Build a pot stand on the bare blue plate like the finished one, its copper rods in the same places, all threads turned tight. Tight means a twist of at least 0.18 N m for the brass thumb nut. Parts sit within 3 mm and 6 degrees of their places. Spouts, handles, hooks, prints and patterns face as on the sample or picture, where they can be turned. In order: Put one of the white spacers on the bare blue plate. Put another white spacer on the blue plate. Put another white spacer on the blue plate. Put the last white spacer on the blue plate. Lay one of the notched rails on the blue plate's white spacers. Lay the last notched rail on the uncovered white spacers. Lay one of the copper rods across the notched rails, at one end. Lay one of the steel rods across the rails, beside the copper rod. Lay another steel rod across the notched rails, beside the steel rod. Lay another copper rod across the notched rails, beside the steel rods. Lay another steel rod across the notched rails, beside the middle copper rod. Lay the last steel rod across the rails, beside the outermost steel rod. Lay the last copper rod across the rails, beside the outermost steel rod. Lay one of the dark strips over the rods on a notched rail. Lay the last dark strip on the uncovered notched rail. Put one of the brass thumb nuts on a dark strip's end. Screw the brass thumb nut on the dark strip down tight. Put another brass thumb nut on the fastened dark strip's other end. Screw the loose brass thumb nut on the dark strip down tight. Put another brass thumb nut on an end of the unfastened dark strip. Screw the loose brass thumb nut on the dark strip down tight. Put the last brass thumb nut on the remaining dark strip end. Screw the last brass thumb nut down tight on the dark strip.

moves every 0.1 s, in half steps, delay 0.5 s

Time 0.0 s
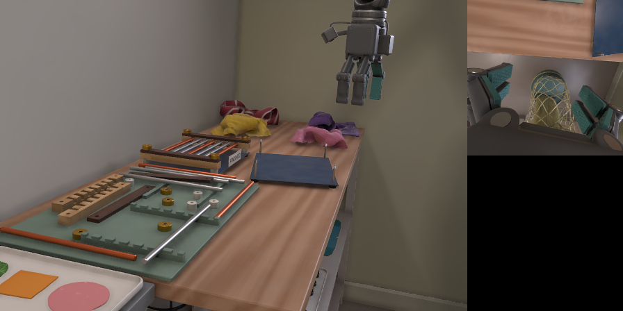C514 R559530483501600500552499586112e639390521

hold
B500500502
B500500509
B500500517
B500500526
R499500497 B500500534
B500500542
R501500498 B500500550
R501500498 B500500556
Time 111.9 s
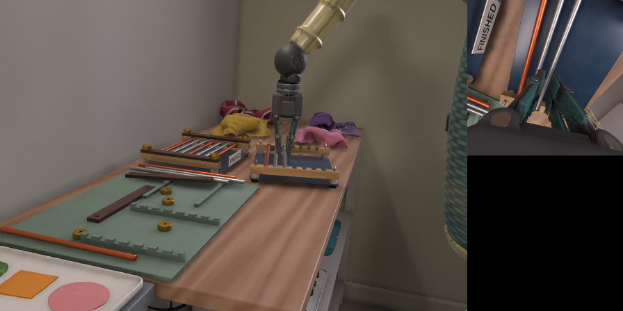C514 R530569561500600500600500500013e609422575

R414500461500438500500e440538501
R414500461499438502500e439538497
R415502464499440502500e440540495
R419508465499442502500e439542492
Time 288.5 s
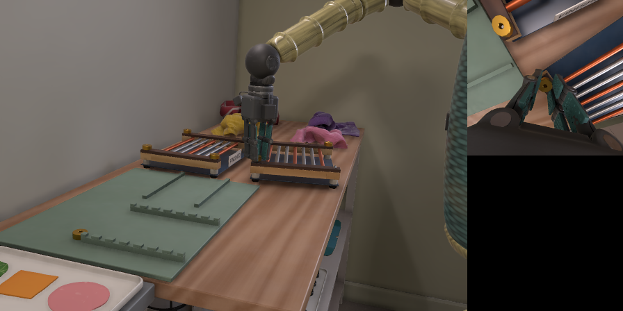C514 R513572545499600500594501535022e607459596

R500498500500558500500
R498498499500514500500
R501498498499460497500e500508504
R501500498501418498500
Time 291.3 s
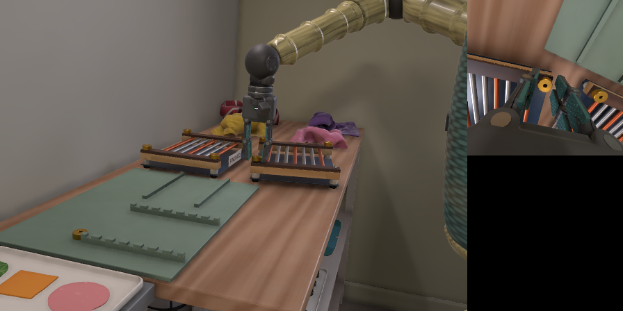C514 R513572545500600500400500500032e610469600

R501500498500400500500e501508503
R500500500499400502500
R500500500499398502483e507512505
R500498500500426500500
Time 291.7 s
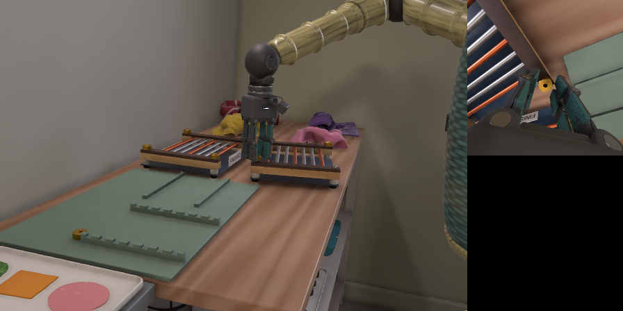C514 R513572545500600500428500430032e611471600

R501500498500468500500
hold
hold
R500500500501544498491
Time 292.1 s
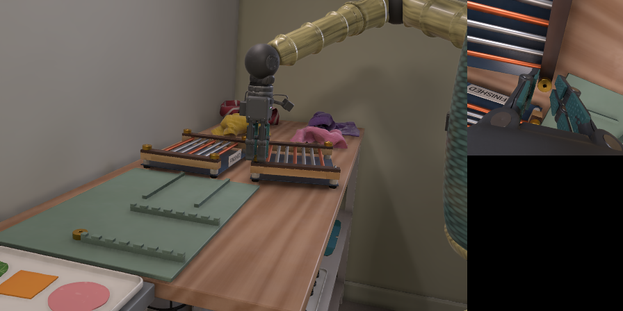C514 R513572545500600500497500400031e611473601

R500500500501586498500e496496499
R500500500500600500500
R500500500500600500500e497492497
R500500500501600498500e495492496
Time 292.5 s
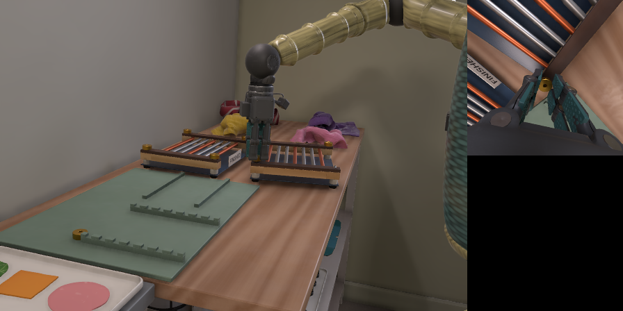C514 R513572545500600500521500402022e612473601

R500500500500602500500e499494497
R500500500500602500500e497492497
R500500500501600498500e496494499
R500500500501602498500
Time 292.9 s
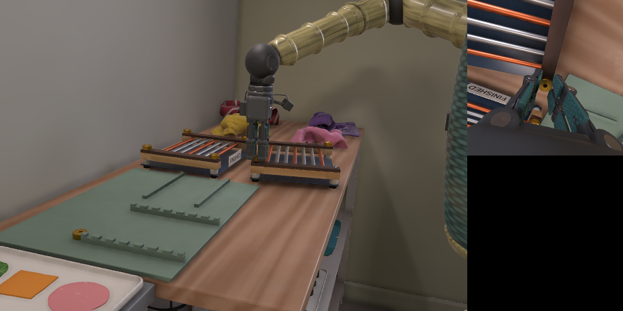C514 R513572545500600500461500408022e611472601

R500500500501602498500e495490496
R500500500501600498500
R500500500501600498500e495492496
R500500500501602498500
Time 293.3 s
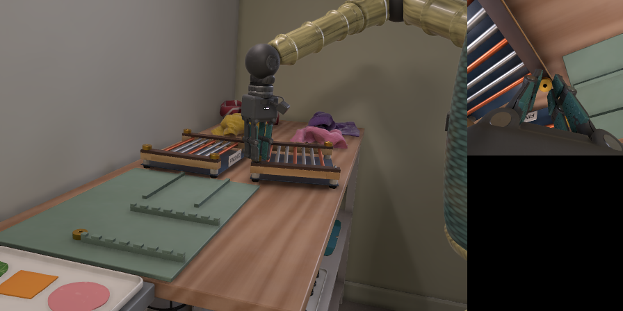C514 R513572545500600500408500461022e611470600

R500500500501602498500e495490496
R500500500501602498500
R500500500501600498500e493488495
R500500500501600498500e496494499
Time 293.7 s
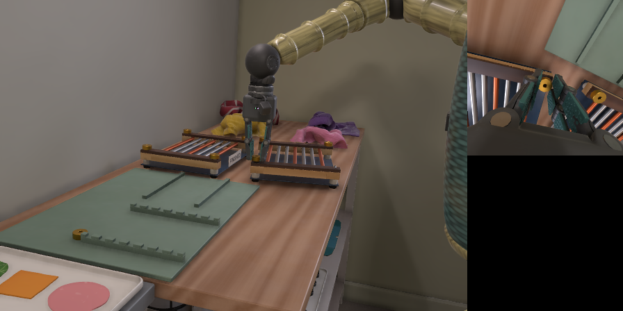C514 R513572545499600500407500536022e610468599

R500500500500602500500
R500500500500602500500e496486494
R500500500501602498500
R500500500500600500500e496488494
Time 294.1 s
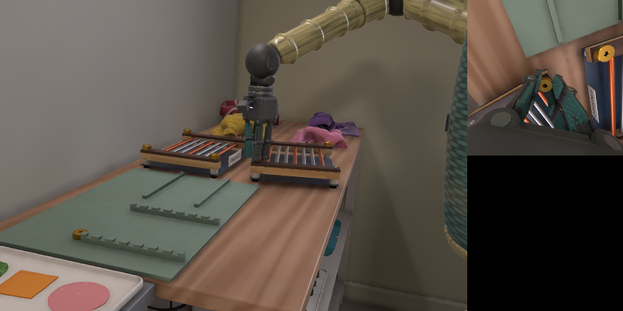C514 R513572545500600500458500591021e609465598

R500500500500600500500e497492497
R500500500500600500500
R500500500500602500500e496486494
R500500500500602500500
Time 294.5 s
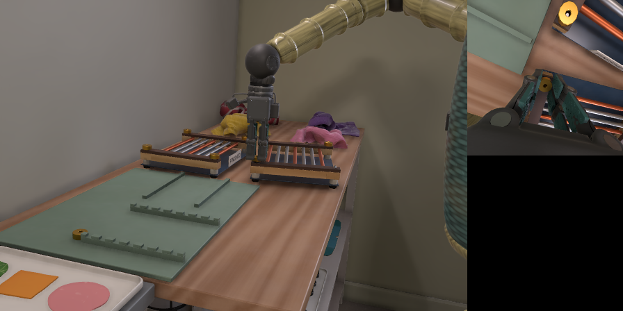C514 R513572545500600500534500594021e608462597

R500500500500600500500e496486494
R500500500500600500500e494488493
R500500500500602500500
R499500497500602500510e477446470
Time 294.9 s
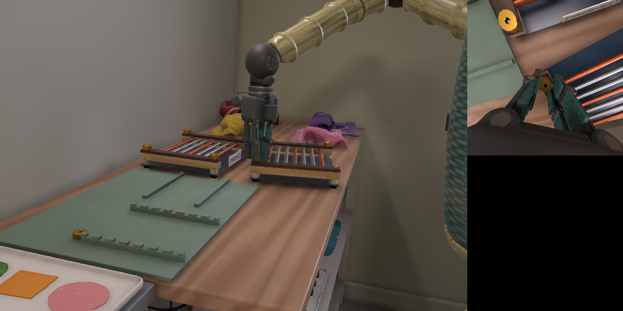C514 R513572545500600500590500544021e607460596

R500498500500574500500e474436462
R500498500500532500500
R500498500500480500500
R502500501500432500500e505516508
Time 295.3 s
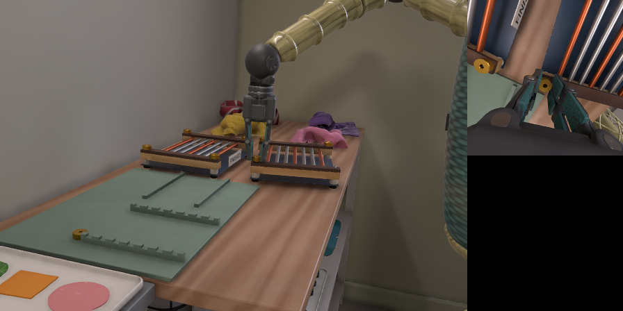C514 R513572545500600500595500469021e606456594

R500500500500406500500e508524514
R499500497500400500500e508524514
R499498497500398500500e507520511
R501500498500398500500e508522512
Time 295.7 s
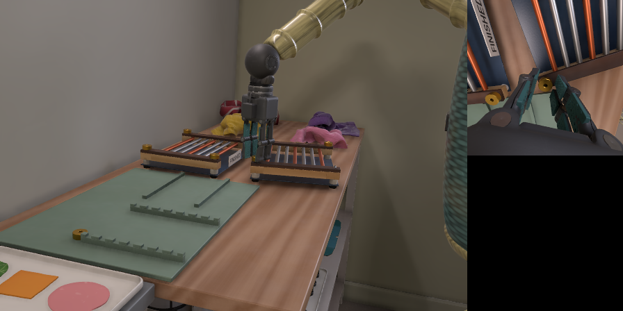C514 R513572545500600500575500433032e603448590

R500500500500398500500e508522512
R500500500500398500500
R498500499500400500500e505518508
R499500497500400500500
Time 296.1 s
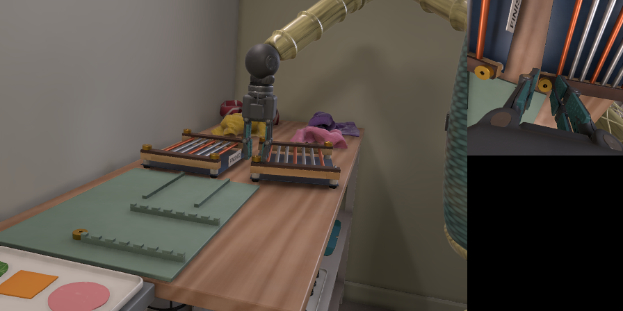C514 R513572545500600500600500497032e605453592

R501500498500398500500e507518509
R500500500500398500500
R500500500500400500500e505518508
R499498497500400500500
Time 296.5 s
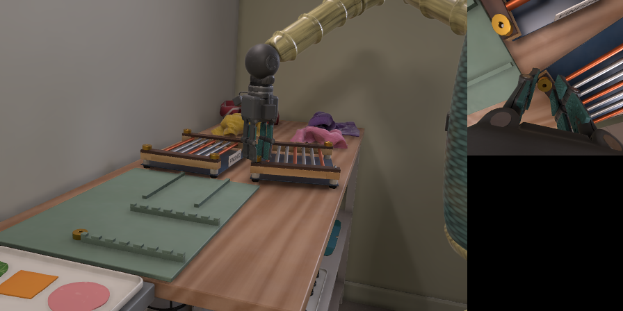C514 R513572545500600500573500568032e606457595

R501500498500398500500e504514506
R501500498500398500500
R500500500500400500500e506516507
R500500500500398500500
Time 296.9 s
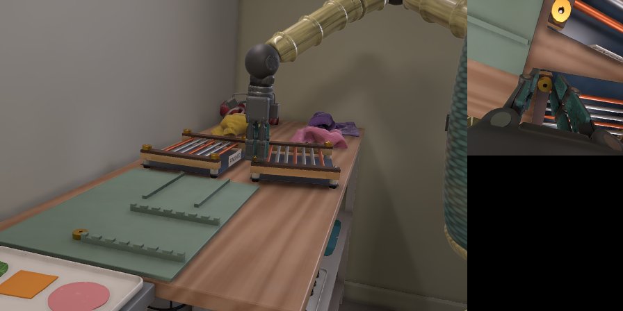C514 R513572545500600500505500600032e607461596

R500500500500398500500e506514507
R499498497500398500500
R501500498498400499500e504514506
R501500498500400500500
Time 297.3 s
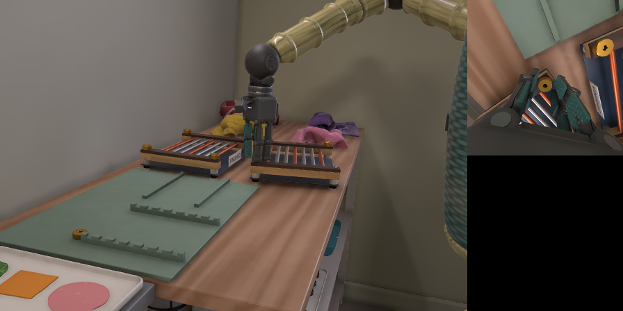C514 R513572545500600500434500575032e608463597

R500500500499400502500e505512504
R500498500500398500500e505512504
R500500500500398500500
R501500498500400500500e501510503
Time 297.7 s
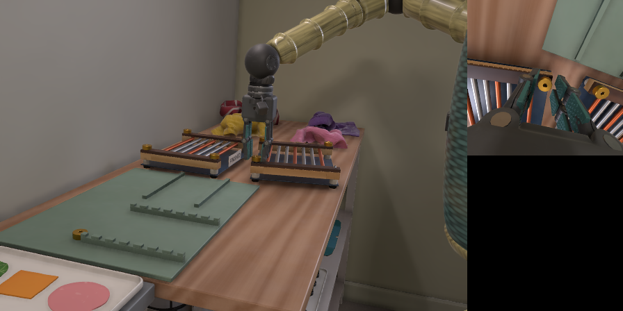C514 R513572545500600500400500507032e609466599

R501500498500400500500
R501500498500398500500e503510503
R498498499500398500500e506516507
R498500499498412499483
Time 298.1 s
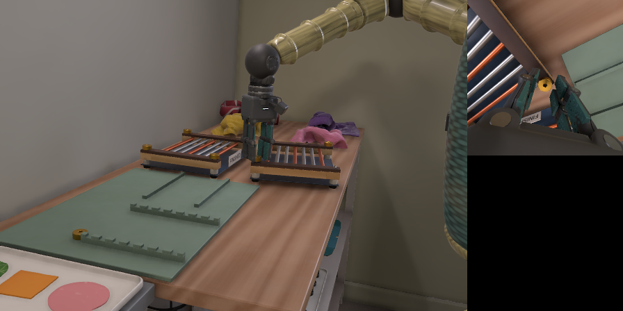C514 R513572545500600500423500436032e610468599

R500500500500450500500
hold
hold
hold
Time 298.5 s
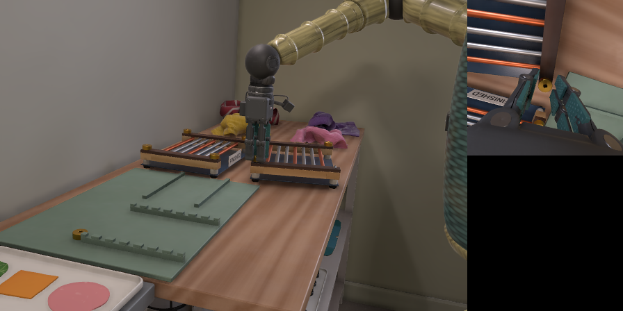C514 R513572545500600500490500401032e611471600

R501498498500500500492
hold
hold
R501498498500544500500
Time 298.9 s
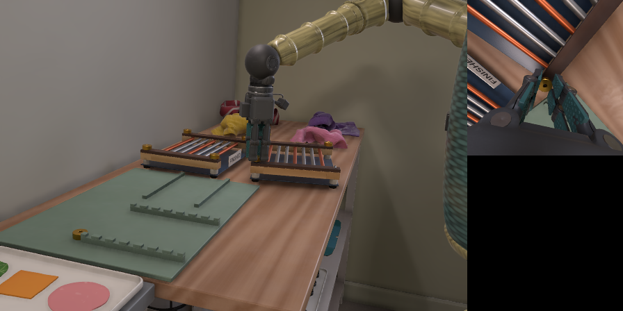C514 R513572545500600500522500402022e611471600

R501498498500586500500e497494497
R501498498501600498500
R500498500500602500500e499494497
R500498500500600500500
R500498500501600498500e495490496
R500498500501602498500e498494499
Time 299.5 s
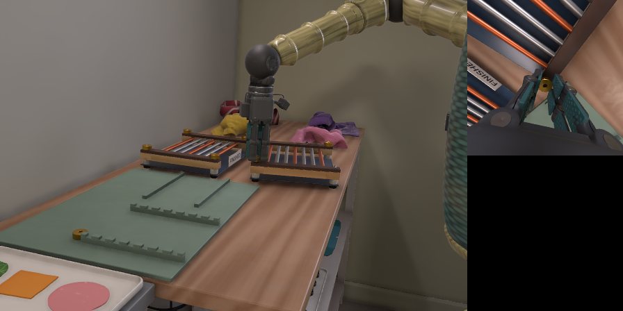C514 R513572545500600500499500400022e610470600

R500498500500602500500
R500498500501600498500e495488496
R500498500501602498500
R500498500500602500500e496488494
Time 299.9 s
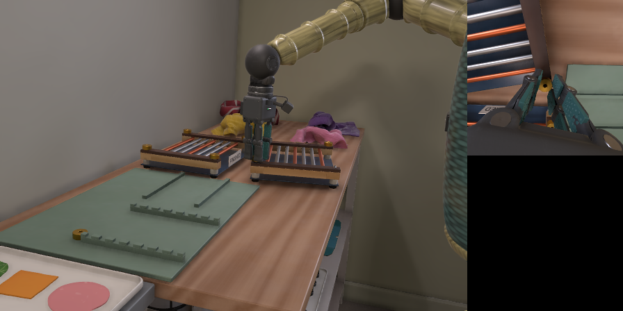C514 R513573545500600500430500429022e610468599

R500498500501600498500e497492497
R500498500501600498500
R500498500501602498500e492484493
R500498500501602498500e497490497
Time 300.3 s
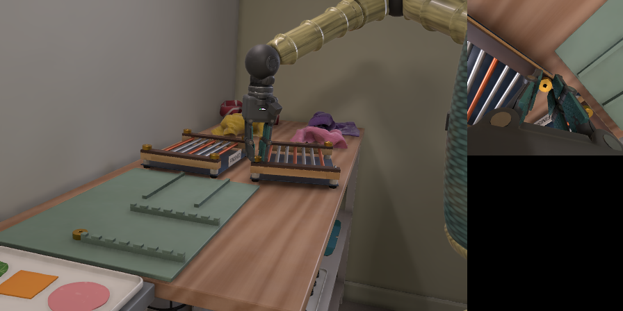C514 R513573545500600500400500498021e609466599

R500498500500600500500
R500498500500600500500e496486494
R500498500501602498500
R500498500501602498500e494484493
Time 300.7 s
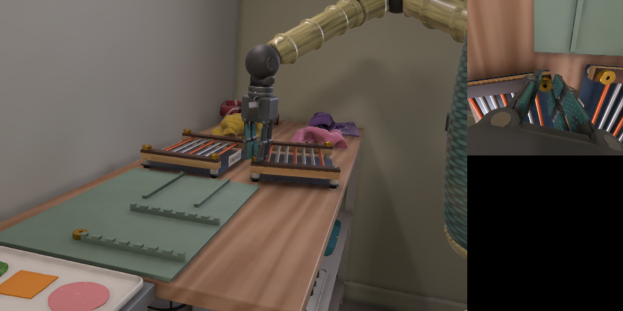C514 R513573545500600500427500569021e608463597

R500498500500602500500
R500498500500602500500e495484492
R500498500501600498500e494486493
R500498500500600500500
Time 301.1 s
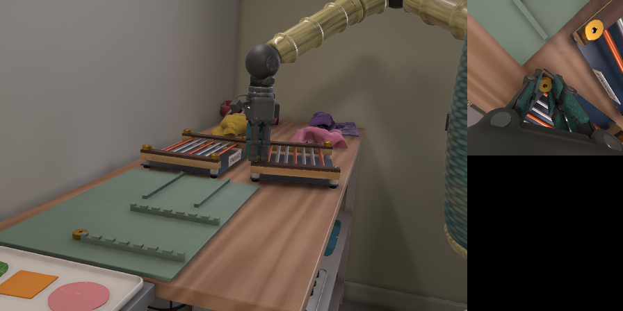C514 R513573545500600500496500600021e607460596

R500498500500602500500e495482492
R500498500501602498500
R500498500500600500500e492480488
R500498500500600500500e493480489
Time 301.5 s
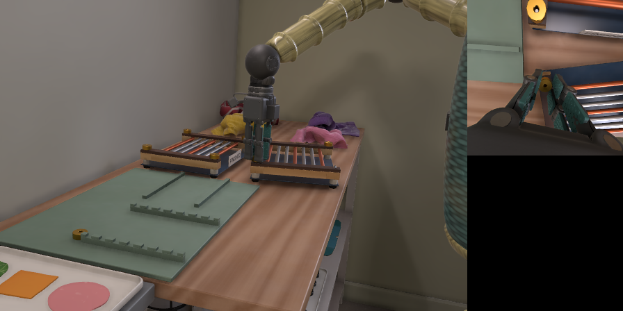C514 R513573545500600500567500574021e606457595

R500498500500602500500e490478486
R500498500500602500510e478448468
R500498500500574500500
R498496499501532498500
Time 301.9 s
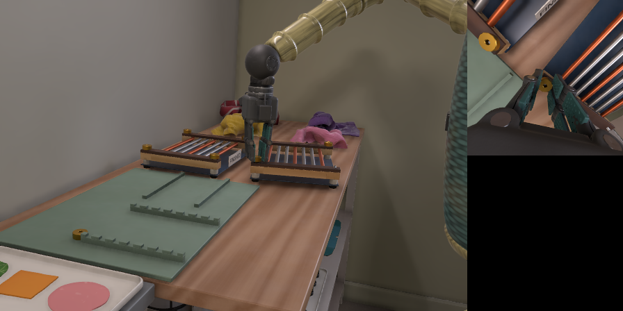C514 R513573545500600500600500507021e605453592

R500498500500480500500
R502500501500432500500
R501500498500406500500e510524514
R499498497500398500500
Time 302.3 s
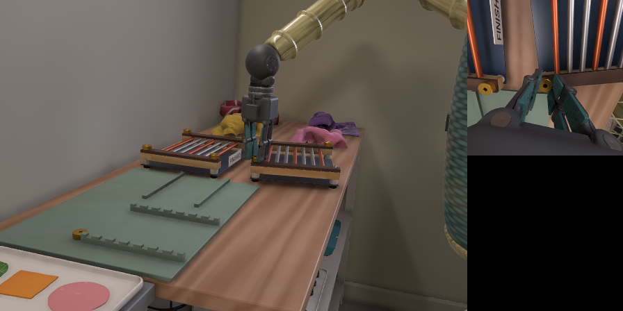C514 R513573545500600500578500437025e601445587

R500500500500398500500e511528517
R500500500500398500500
R500502500500400500500e510526514
R501500498500400500500
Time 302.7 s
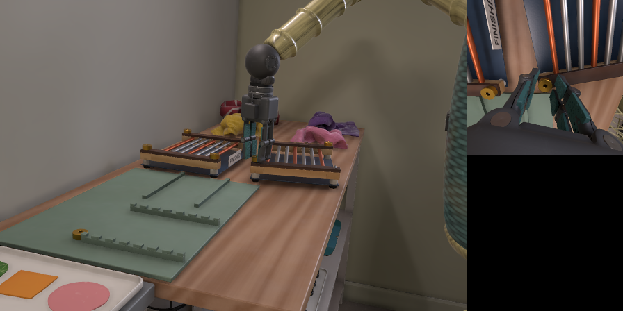C514 R513573545500600500591500460032e602447589

R501500498500400500500e508522512
R499498497500398500500
R500500500500398500500e508522512
R500500500500398500500
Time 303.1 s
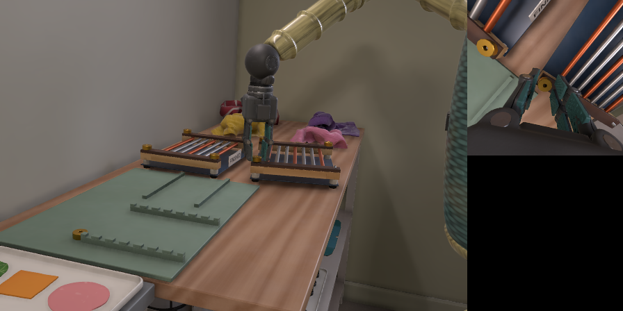C514 R513572545500600500594500535032e604452592

R501500498500400500500e505518508
R501500498500400500500
R501500498500400500500e507520509
R498498499500398500500
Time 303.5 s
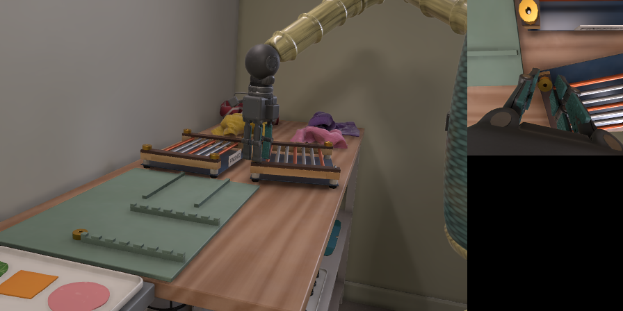C514 R513572545500600500542500591032e606456594

R500500500500398500500e504514506
R501500498500400500500
R501500498500400500500e504516506
R498500499500398500500
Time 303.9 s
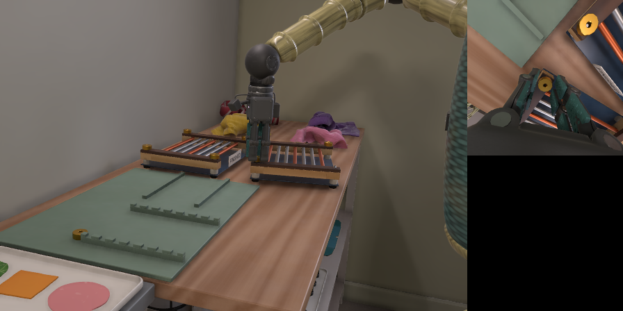C514 R513573545500600500468500595032e607460596

R500500500500398500500e504514506
R501498498500400500500
R501500498500400500500e506516507
R498500499500398500500
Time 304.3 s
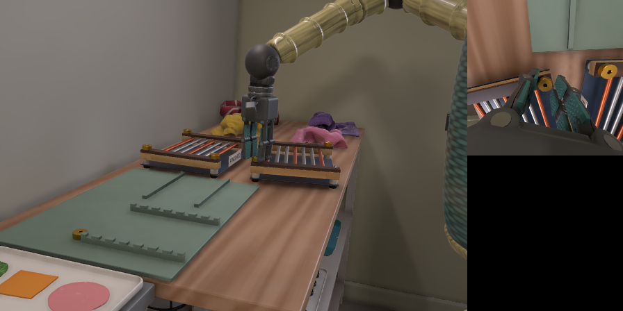C514 R513572545500600500411500545032e608463597

R500500500498398499500e505512504
R501498498498398499500
R501500498500400500500e504514506
R500500500500400500500
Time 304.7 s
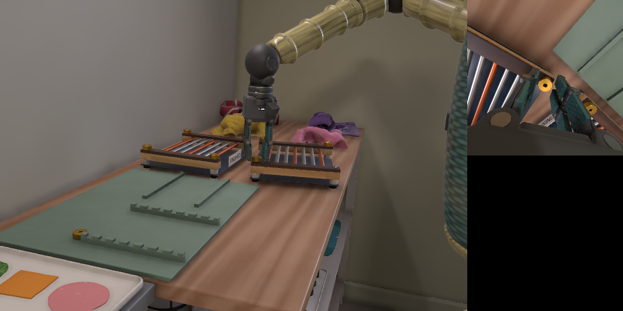C514 R513572545500600500405500470032e609466598

R500502500500398500500e503510503
R498498499499412502483
R501498498500450500500
hold
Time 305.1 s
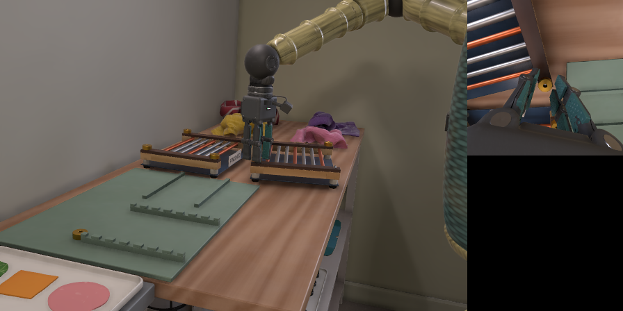C514 R513572545500600500453500412032e610468599

hold
hold
R501500498500500500492
hold
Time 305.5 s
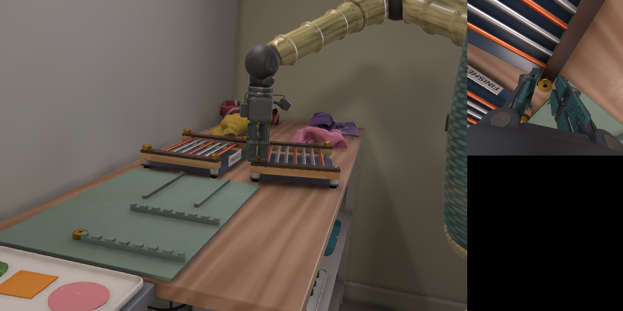C514 R513572545500600500519500402023e610469600

hold
R501500498500544500500e498500499
R501500498500586500500
R501500498500600500500e497492497
R501500498500602500500e497494497
R501500498500602500500e497492497
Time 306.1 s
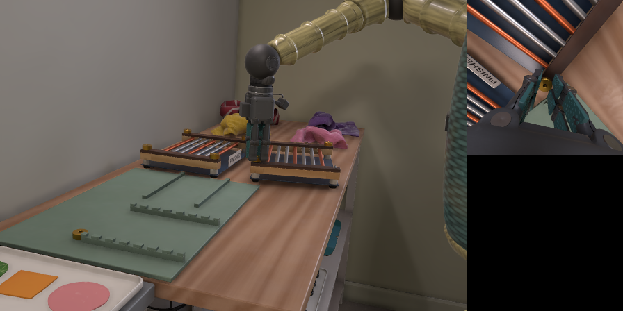C514 R513572545500600500522500402021e610469600

R501500498500602500500e497492497
R500500500500602500500
R500500500500602500500e497492497
R501500498500600500500
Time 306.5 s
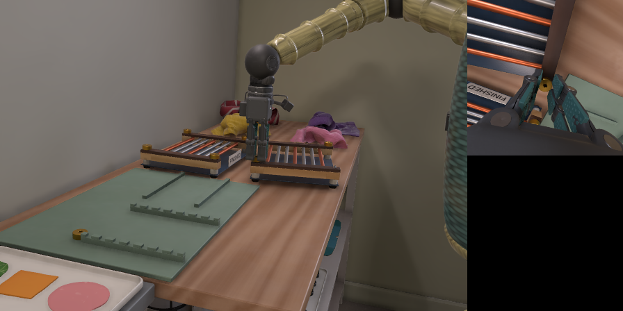C514 R513572545500600500462500408021e610468599

R500500500500600500500e497492497
R500500500501600498500
R500500500501602498500e492486493
R501500498501602498500e494486493
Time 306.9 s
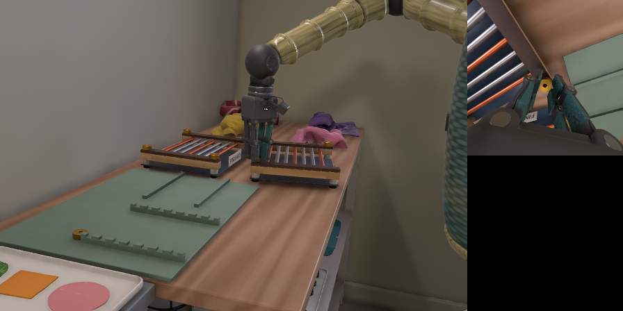C514 R513573545500600500408500461021e609466598

R500500500501602498500e492486493
R500500500501602498500e493490495
R500500500501602498500
R500500500500600500500e493484491
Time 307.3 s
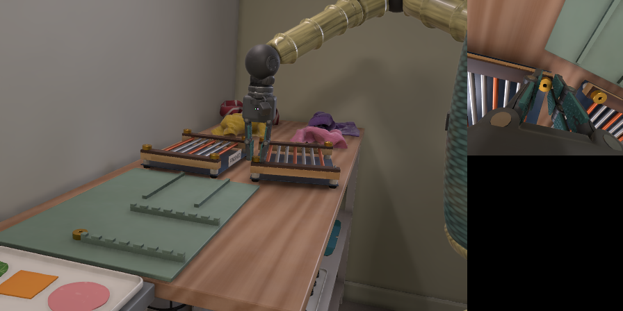C514 R513573545500600500407500536021e608463597

R501500498500600500500
R501500498501602498500e492484493
R501500498500602500500
R501500498500600500500e495484492
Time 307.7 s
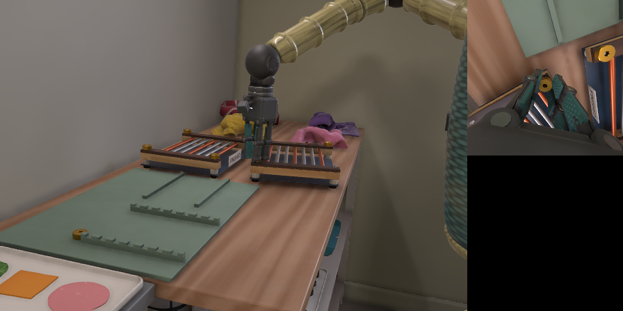C514 R513573545500600500459500591021e607460596

R500500500500600500500
R500500500500602500500e493482491
R500500500500602500500e493484491
R500500500500600500500e492480488
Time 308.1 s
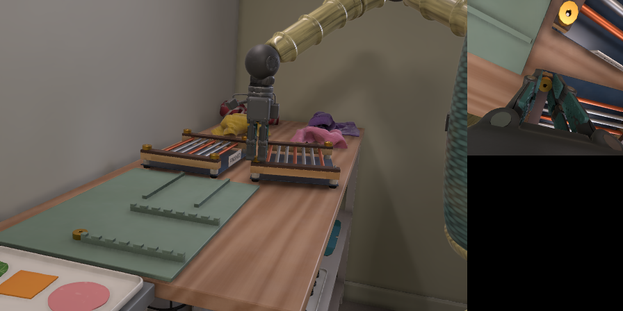C514 R513573545500600500534500594021e606456594

R500500500500600500500e492480488
R500500500500602500500
R500498500500602500500e489474483
R500498500500600500510e490480486
